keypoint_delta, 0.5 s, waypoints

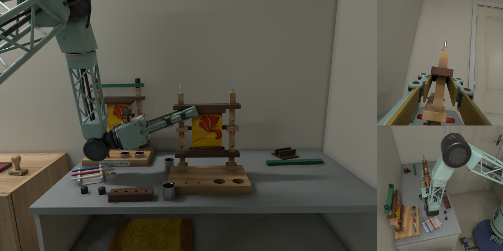R 1 164 903, 94 -34 -2, -2 0 -100, 39. Base. Camera 402, 0 23 97, 100 2 0

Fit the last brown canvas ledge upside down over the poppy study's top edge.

R500501500500500510500500490 B500500500
